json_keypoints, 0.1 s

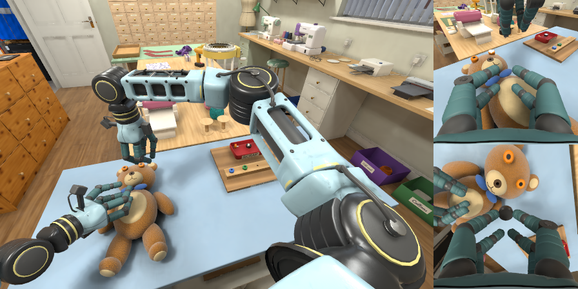R 551 -181 175, -5 -3 -100, 54 -84 0, 20, tips 19 -18 131, 19 19 131, -19 11 129, -19 -10 129. L 523 -85 118, 39 -85 -34, -91 -42 0, 19, tips 19 18 131, 19 -18 131, -19 -18 131, -19 18 131. Base. Head -44 39. Camera 116 -60 553, 55 -54 -64, -70 -72 0
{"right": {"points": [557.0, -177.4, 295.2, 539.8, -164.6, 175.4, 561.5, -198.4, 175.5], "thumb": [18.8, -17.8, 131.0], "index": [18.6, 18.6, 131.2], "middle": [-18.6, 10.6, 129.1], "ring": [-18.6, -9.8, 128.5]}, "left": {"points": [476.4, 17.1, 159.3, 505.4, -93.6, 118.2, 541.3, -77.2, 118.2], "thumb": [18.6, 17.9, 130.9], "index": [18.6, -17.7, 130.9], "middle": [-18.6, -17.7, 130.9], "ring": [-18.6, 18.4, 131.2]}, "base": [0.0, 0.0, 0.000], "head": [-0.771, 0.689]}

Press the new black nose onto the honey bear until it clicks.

{"right": {"points": [569.7, -153.5, 282.6, 557.6, -146.7, 162.8, 571.3, -167.8, 162.8], "thumb": [18.8, -12.4, 129.3], "index": [18.6, 10.2, 128.5], "middle": [-18.6, 10.0, 128.8], "ring": [-18.6, -9.9, 128.5]}, "left": {"points": [476.3, 16.9, 159.4, 505.0, -93.9, 118.3, 541.3, -77.3, 118.3], "thumb": [18.6, 17.6, 130.9], "index": [18.6, -18.4, 131.4], "middle": [-18.6, -18.4, 131.4], "ring": [-18.6, 18.3, 130.7]}, "base": [0.0, 0.1, 0.000]}
